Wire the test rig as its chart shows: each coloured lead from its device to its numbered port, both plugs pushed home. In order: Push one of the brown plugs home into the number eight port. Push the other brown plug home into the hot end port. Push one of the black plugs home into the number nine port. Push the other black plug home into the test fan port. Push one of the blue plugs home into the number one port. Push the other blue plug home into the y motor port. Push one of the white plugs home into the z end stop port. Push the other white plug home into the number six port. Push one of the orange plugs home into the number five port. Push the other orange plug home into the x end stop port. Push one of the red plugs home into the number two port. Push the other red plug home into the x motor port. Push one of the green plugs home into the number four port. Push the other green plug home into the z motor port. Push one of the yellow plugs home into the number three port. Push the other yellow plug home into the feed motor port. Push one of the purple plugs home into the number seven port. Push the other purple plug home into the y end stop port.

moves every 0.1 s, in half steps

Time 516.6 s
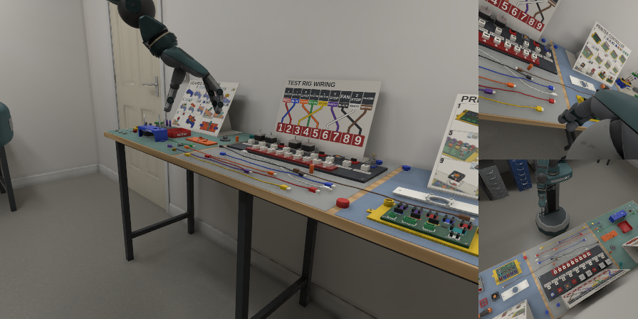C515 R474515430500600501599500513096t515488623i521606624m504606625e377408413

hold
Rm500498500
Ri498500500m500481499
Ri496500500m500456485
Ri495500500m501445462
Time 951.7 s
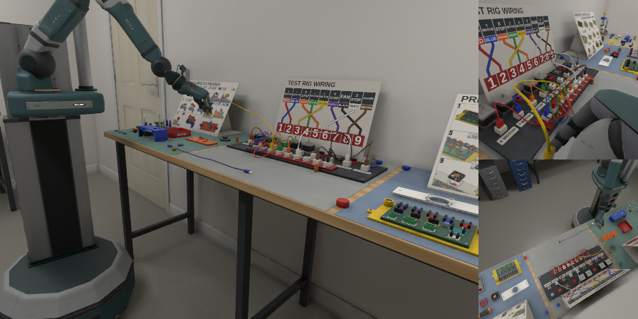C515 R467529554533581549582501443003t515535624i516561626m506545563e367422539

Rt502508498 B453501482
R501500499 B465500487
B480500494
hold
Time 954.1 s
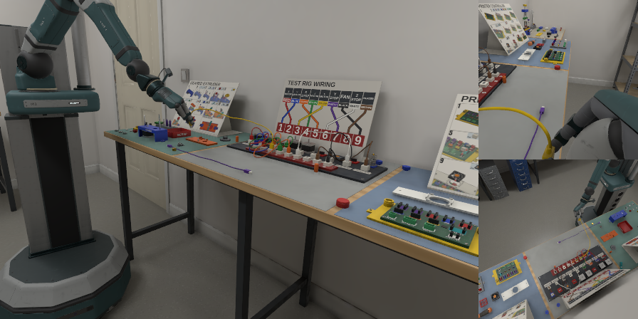C515 R459534502549581532553502415003t516534624i516561626m506545563e360427528

R495504439500510500500t501509497
R497502465
R498500486
hold
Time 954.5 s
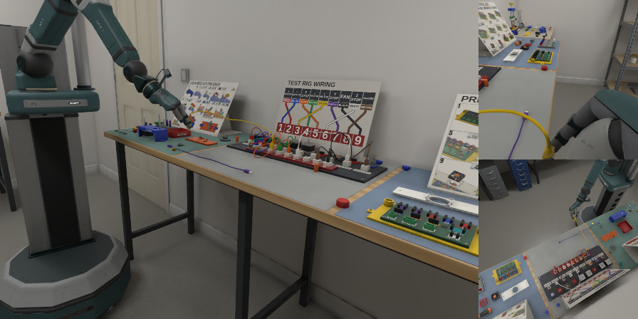C515 R459534494551581530549502413003t516535624i516561626m506545563e361428525

hold
R499500499500500500500 B500500501
B502500508
B506500522
R501500501 B511500540
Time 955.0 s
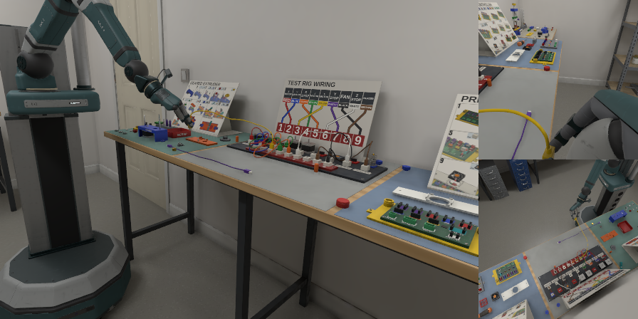C515 R461534497550581531551502414003t516535624i516561626m506545563e362428526

B515501554
R501500501 B519501565
R500500503 B521501572
B521501575
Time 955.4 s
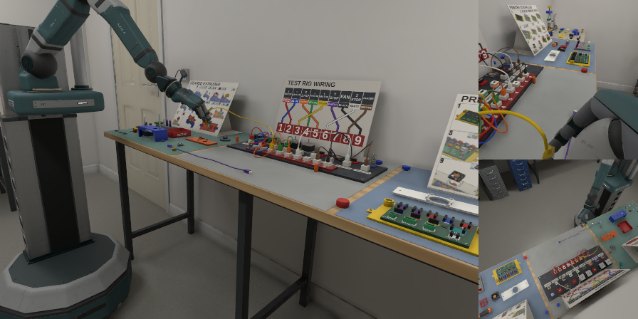C515 R472534517545581538563502422003t516535624i516561626m506545563e371428532

B521502576
B520501571
B517501561
B513501548
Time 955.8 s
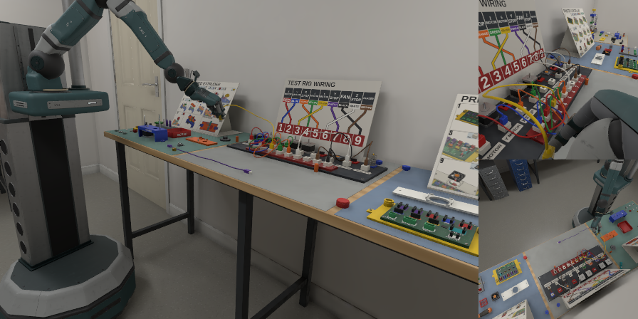C515 R483535551535581547579502438003t516535624i516561626m506545563e381428541

R500498500 B509501534
R499498499 B505500517
hold
R499500496
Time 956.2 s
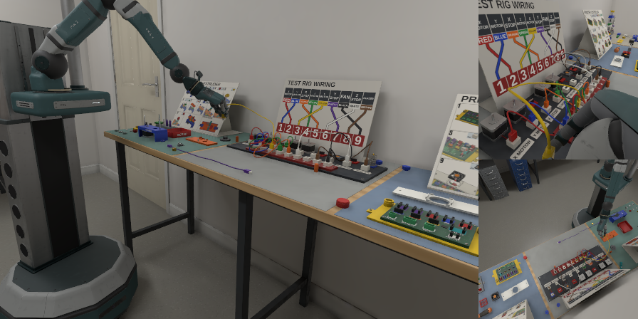C515 R485535561532581549583502444003t516535624i516561626m506545563e383428545

hold
R500500500
hold
hold
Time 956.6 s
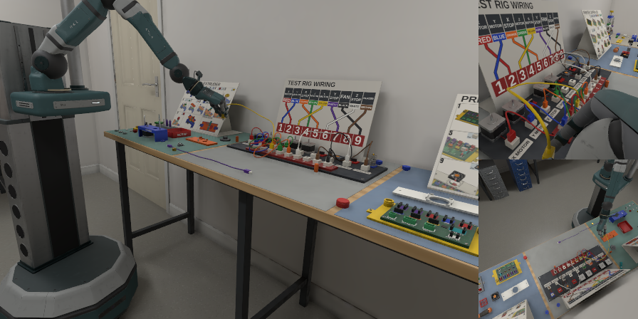C515 R485535561532581549582502443003t516535624i516561626m506545563e383428545

R499500496
R493500474500504500500
R487500447500510500500
R479500421500514500500
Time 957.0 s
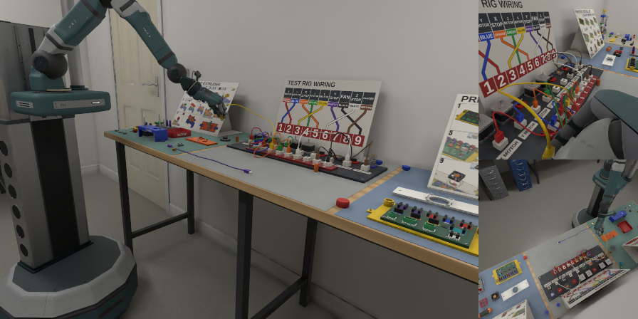C515 R483535554534581548580502440003t516535624i516561626m506545563e382428543

R477502407500516500500
R474502399500518500500
R472502396500520500500
R472502393500520500500
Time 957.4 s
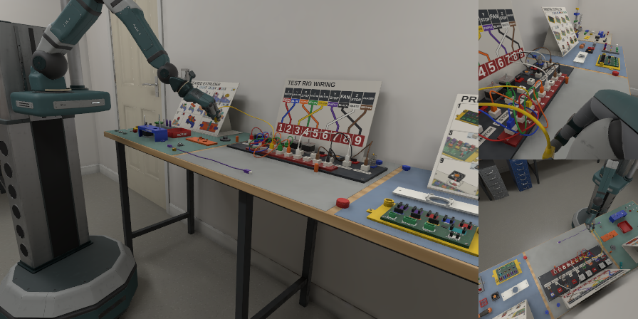C515 R478535533541581543571502430003t516535624i516561626m506545563e380425535

R470502391500520500500
R473502391500520500500t501510497
R473502391500520500500
R473502397500520500500t501509497
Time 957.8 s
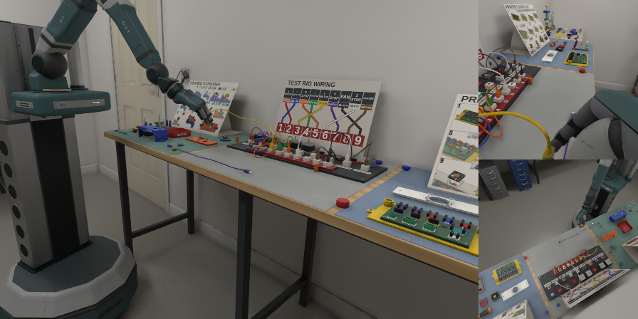C515 R474535512546581537560502420003t516535624i516561626m506545563e378425528

R475502408500518500500
R480502426499514501500
R485502443499510501500
R490500466
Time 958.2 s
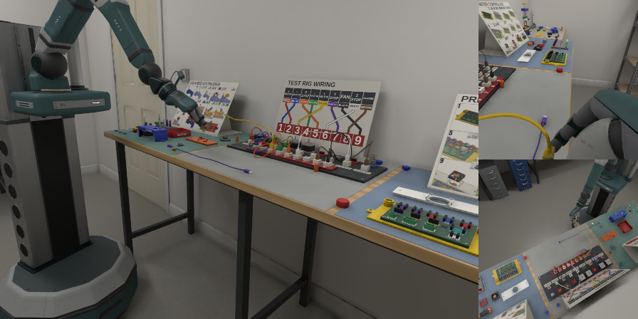C515 R471536499549581533554502416003t516535624i516561626m506545563e376425522

hold
hold
hold
B500500501
B502500508
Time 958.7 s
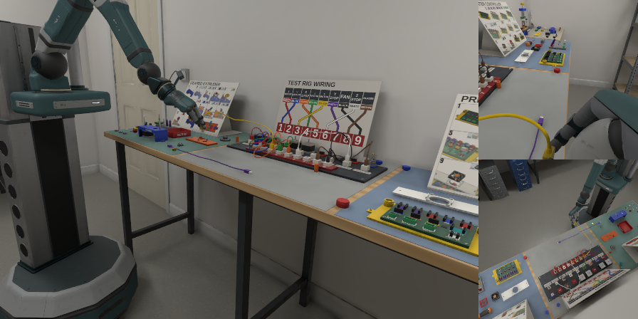C515 R470536497549581532553501415003t516535624i516561626m506545563e376425521

B506500522
R501500501 B511500540
R503502503 B515501555
B518501566
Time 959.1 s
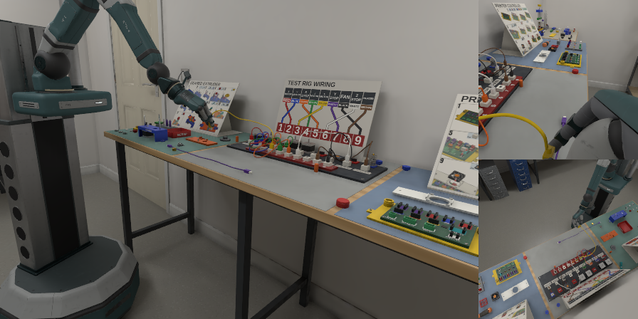C515 R478536511546581537561502421003t516535624i516561626m506545563e382425526

R501500501 B520501572
B521501574
B520501574
B518501567
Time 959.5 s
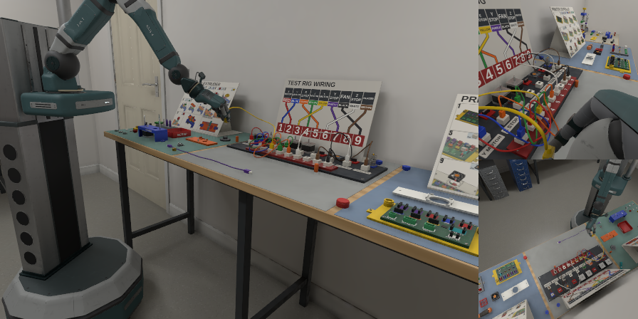C515 R489536543537581545576502435003t516535624i516561626m506545563e392425538

B516501557
B512501543
R499500499 B508500528
hold
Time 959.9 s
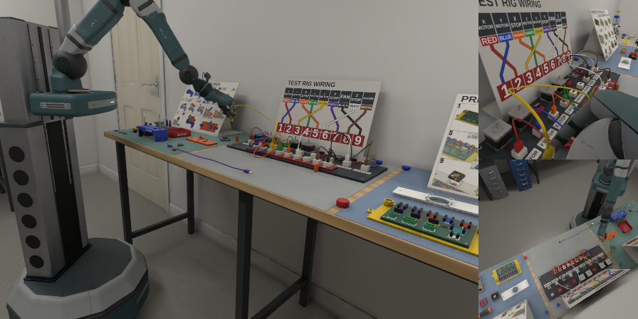C515 R493536565531581550584502446003t516535624i516561626m506545563e398425547

R499498496
hold
hold
hold
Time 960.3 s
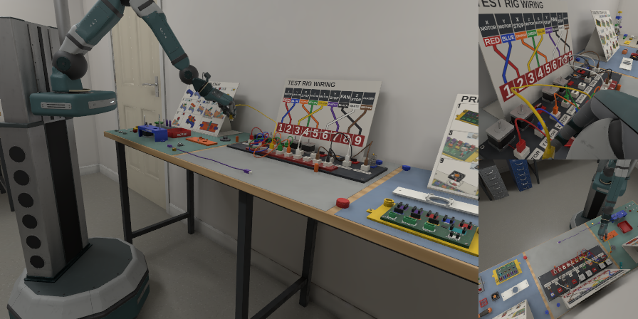C515 R493536565531581550584501446003t516535624i516561626m506545563e398425547

R499500496
R494500476500504500500
R489500450500510500500
R483500426500514500500
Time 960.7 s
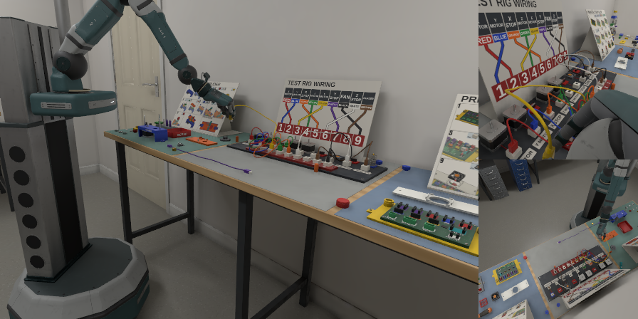C515 R492536560532581549582501443003t516535624i516561626m506545563e397424545

R479498410500518500500
R477500401500520500500
R479500397500520500500
R479500394500520500500
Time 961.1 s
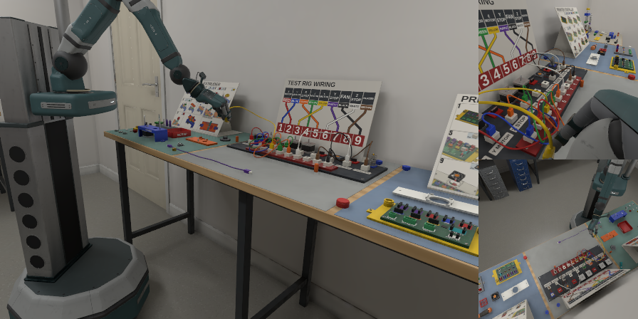C515 R488536541539581544574502433003t516535624i516561626m506545563e395422538

R476500394500522500500
R476500394500522500500
R477500396500520500500
R476500394499520501500
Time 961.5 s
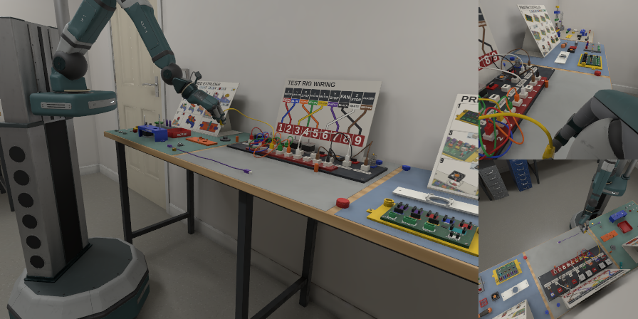C515 R485536520545581538563502422003t516535624i516561626m506545563e393421531

R477500393500522500500
R476500391500522500500
R477500396500520500500
R477500401499518501500
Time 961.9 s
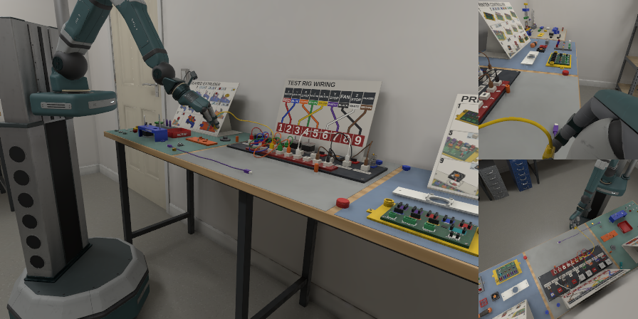C515 R481536499550581531551502414003t516535624i516561626m506545563e391422523

R479500413500516500500
R483500429500514500500
R487500444500510500500
R491500467499506499500
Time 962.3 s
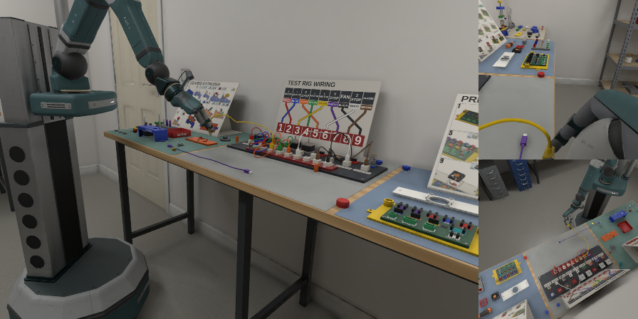C515 R478536484552581526542502409003t516535624i516561626m506545563e390423518

hold
hold
hold
B500500501
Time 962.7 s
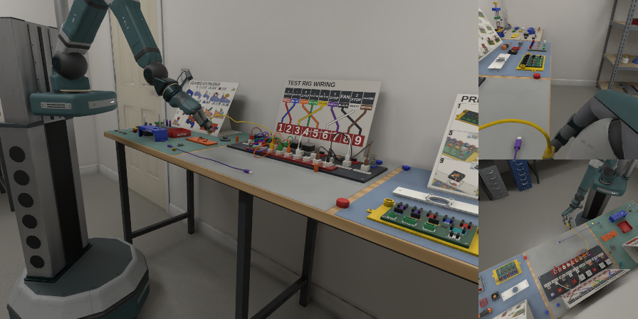C515 R477536482553581525541501409003t516535624i516561626m506545563e390423517

B502500508
B506500521
R501500501 B511500539
B515501554
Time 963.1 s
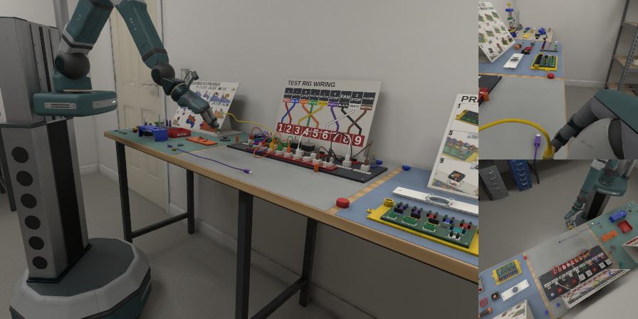C515 R484536493551581529548501412003t516535624i516561626m506545563e393423520

R503500503 B518501566
B520501573
B521502575
B520502575
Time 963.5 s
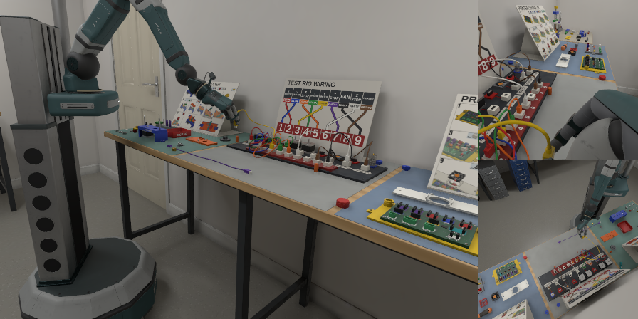C515 R499536526544581539565501424003t516535624i516561626m506545563e404423534

B519501569
B516501558
B512501544
R499500499 B508501528
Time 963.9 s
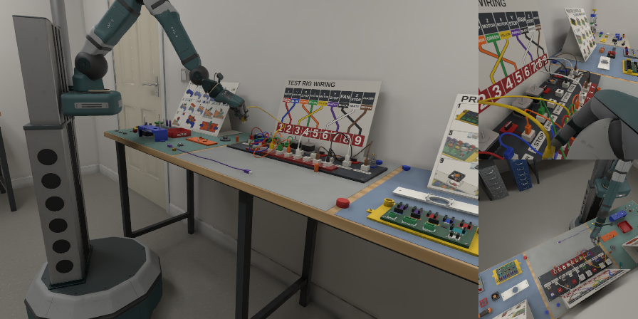C515 R506536553538581545576501434003t516535624i516561626m506545563e411423547

B504500511
R500500497
hold
hold
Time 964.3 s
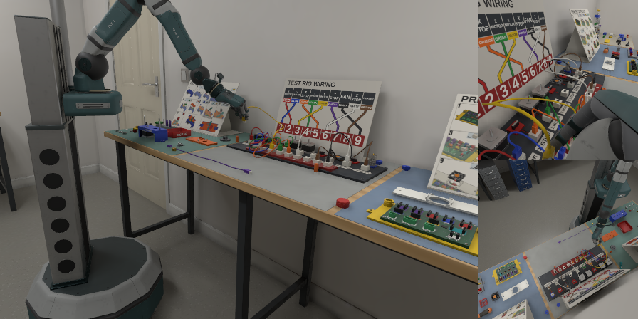C515 R506536554538581546576501435003t516535624i516561626m506545563e412423549

hold
hold
R523500484500502500500
R548500469500506500500
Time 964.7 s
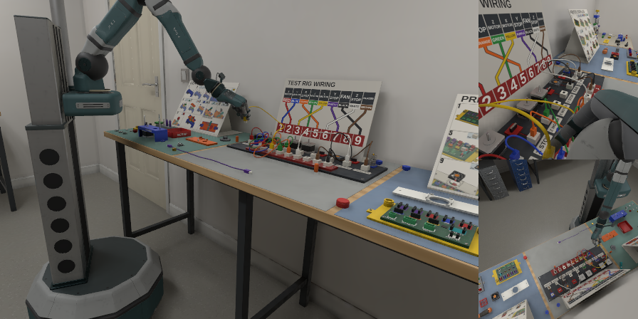C515 R508536553538581545576501435003t516535624i516561626m506545563e413424548

R573500455500508500500
R586500445500508500500
R592498440500508500500
R594498437500508500500t501511497i501488497
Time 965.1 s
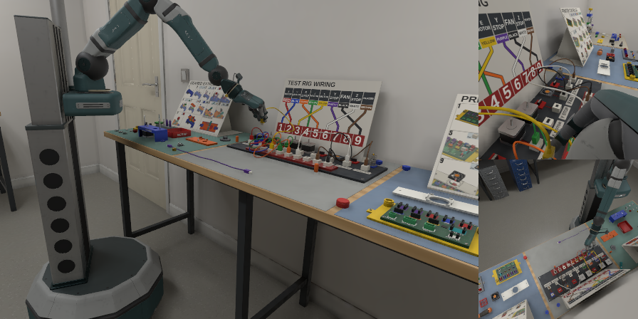C515 R527536542540581543571502430003t516535624i516561626m506545563e420431545

R595498434500508500500t501513496i501487496
R593502436500508500500t501514495i502485495
R593512436499508499500t501516495i503483494
R589526440500506497500t501517494i503481493
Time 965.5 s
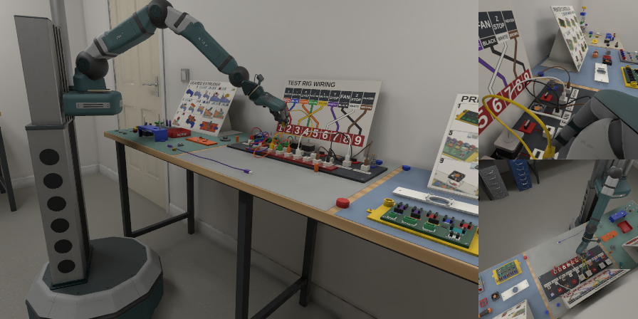C515 R546537530542581541568502427003t515535624i515560626m506545563e430444540

R577546448500506497500t502517494
R560560458i503482493
R541560470500502500500
R525550480499502499500
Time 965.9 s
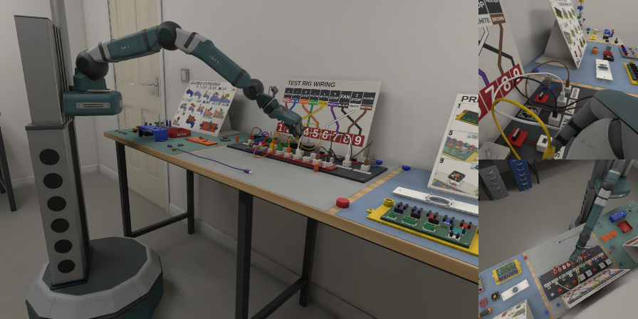C515 R558548523542581540566502425003t515535624i515560626m506545563e438462536

R510528488t501513496i503483494
Rt500508498i502488496
Rt501507498i502490497
hold
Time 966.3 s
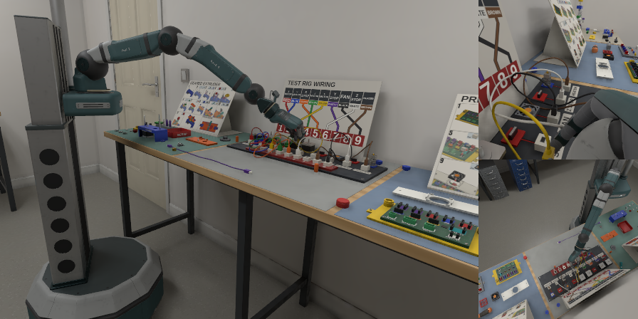C515 R559551522543581539566501425004t515534624i516560626m506545563e439467536

R500500500t501508498
R500500503
R508504517501496504500
R516510535500492508500
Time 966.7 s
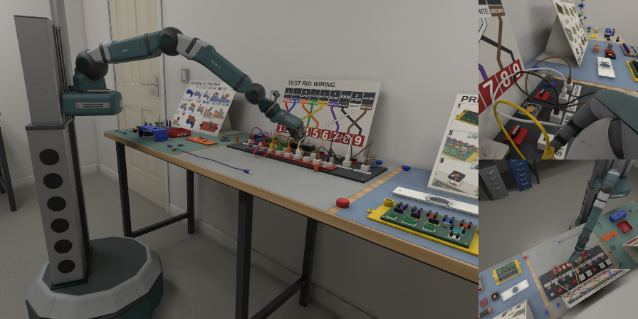C515 R560551524541582540567503426004t515533624i516560626m506545563e439467536

R518520538498492510500
R513526529498494507500
R505526512
R501520499
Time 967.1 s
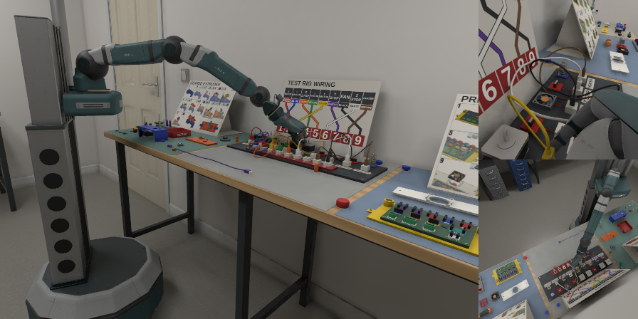C515 R561556529536584541569505428004t515533624i516560626m506545563e441474538

R499510490
R499502487500502500500
R499498496
R500498508500500500500
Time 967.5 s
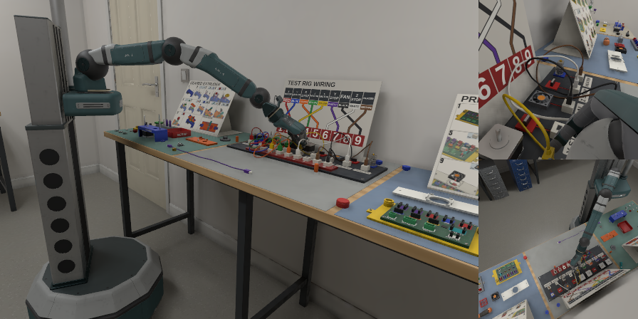C515 R561557527537584541569505428004t515533624i516560626m506545563e441475537

R501498510500498500500
hold
R500500500
hold
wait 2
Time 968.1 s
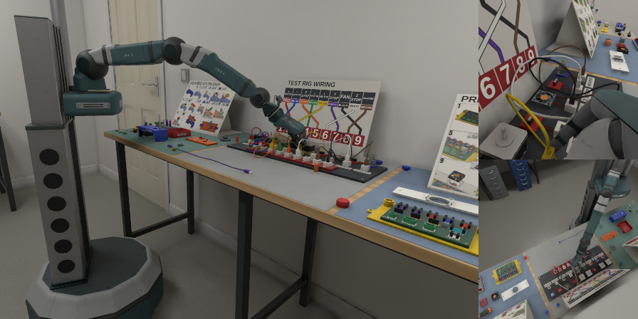C515 R561557529536584541569505428004t515533624i516560626m506545563e441475538

hold
R500498503
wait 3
R500502497
R500506497
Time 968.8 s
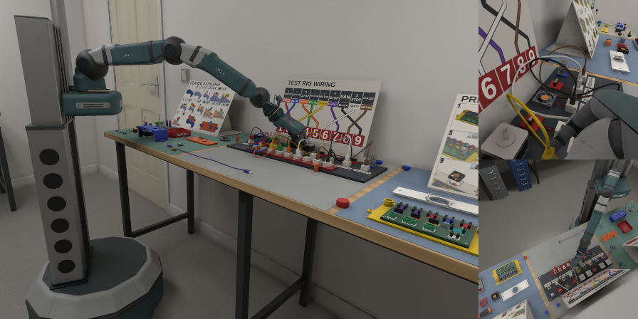C515 R561557529536584541569505428004t515533624i516560626m506545563e441475538

R499508499501500501500
R497510500
hold
R499506501500500500500t500509497i501489496
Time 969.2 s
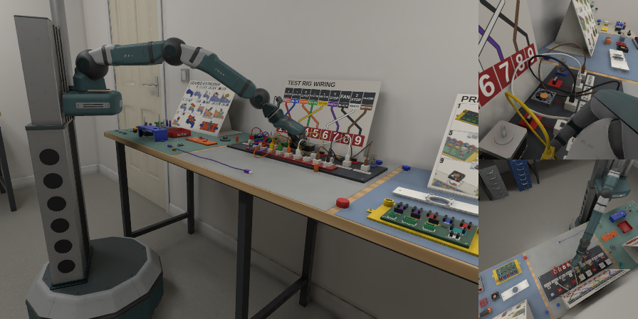C515 R561558529536584541569505428004t516533624i516560626m506545563e442476538

Rt500511497i501487496
Rt501513496i502486495
R500506500t501516495i503483494
R499508499t503525490i505474489m500500501
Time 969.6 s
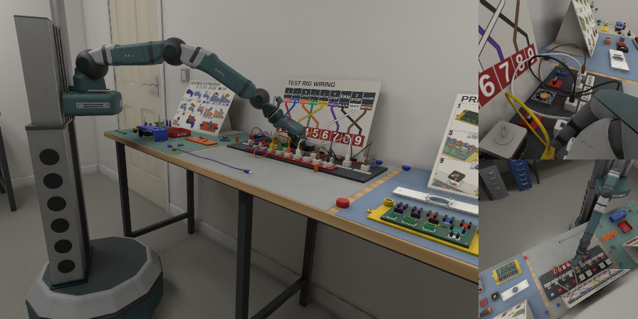C515 R561558529536584541569505428004t515533624i516559626m506545563e442476538

R496512498t504534484i507466482
R496514498
R496514498
R500516503
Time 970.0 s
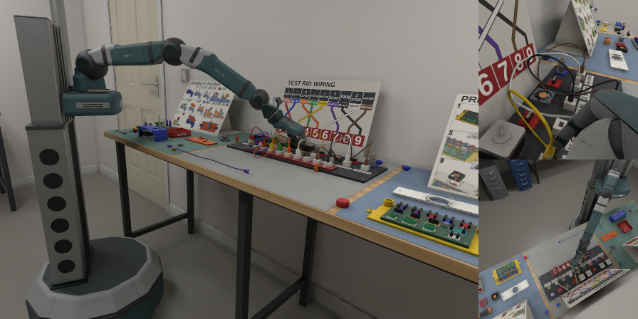C515 R561558528537584541569505428002t516535624i516559626m506545563e442476538

R503516506m500500499
R503518506
hold
R496520501
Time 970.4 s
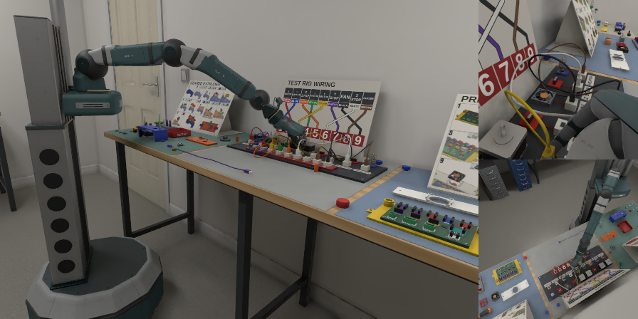C515 R562558529537583541569505428002t517535624i516559626m506545562e442477538

R493522498
R492522497
R494524500
R498524504
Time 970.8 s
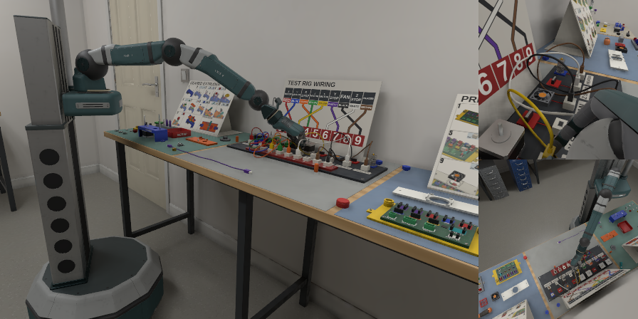C515 R561559528537583540569504428002t517535624i516559626m506545562e442476538

R501526507
R501528507
hold
R496528504
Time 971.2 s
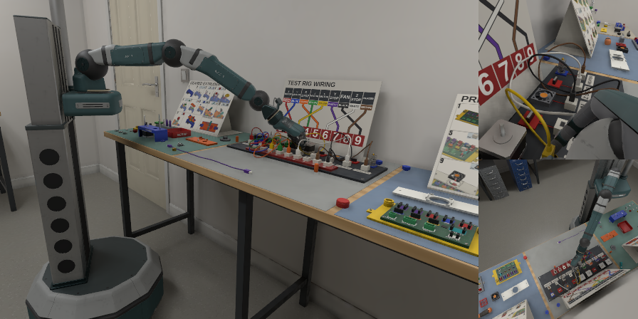C515 R562559528538583541569504428002t517535624i516559626m506545562e442477538

R493530504
hold
hold
R497522506
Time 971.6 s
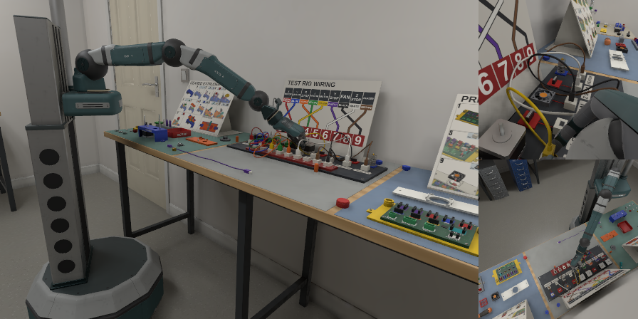C515 R561559528538583541569504428001t518536624i516559626m506545562e442477538

R498516504
R498514504
R498514504
hold
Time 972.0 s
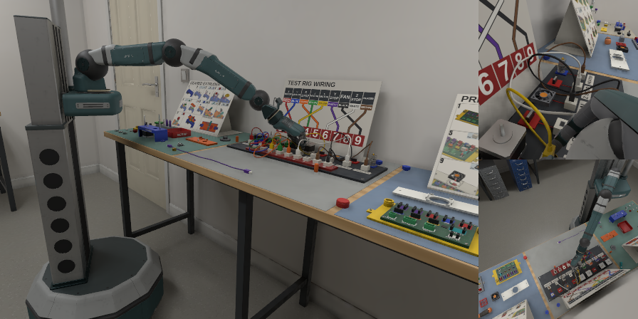C515 R561559528537583541569504428002t517536624i516560626m506545562e442477538

hold
R496518501t503533484i508464481
R493522501t503534483i508463480
hold
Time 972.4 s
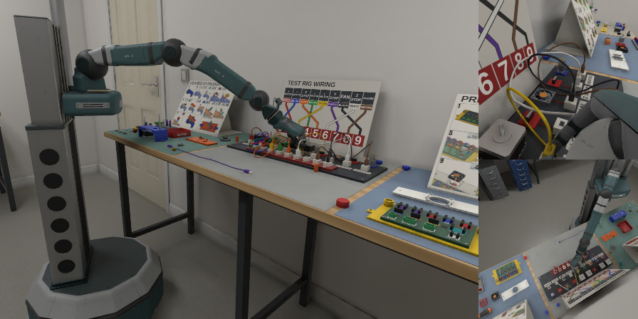C515 R561559528537583541569504428001t517536624i516560626m506545562e442477538

R493524504
R497526506
R500528508
R500528508
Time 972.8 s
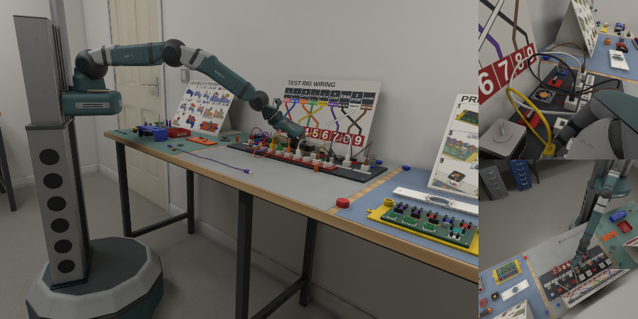C515 R561559528538583541569504428001t517536623i516560626m506545562e442477538

R498530507
R493530504
R490532501
R490532504
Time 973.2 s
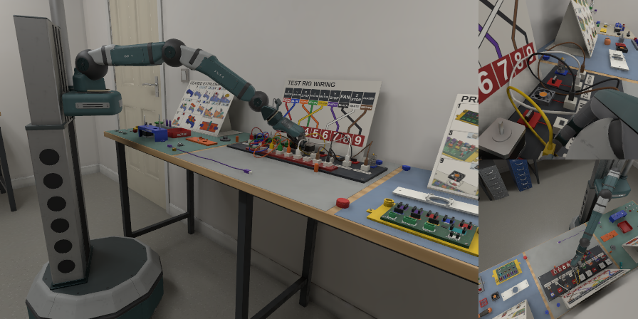C515 R561559528538583541569504428001t518537623i516560626m506545562e442477538

R491532505
R497534508
R500534508
hold
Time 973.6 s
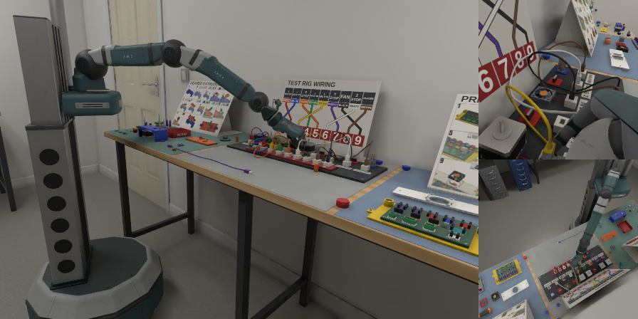C515 R561560528538583541569504428001t518537623i516560626m506545562e442478538

R497534508
R495534507
R494534505
hold
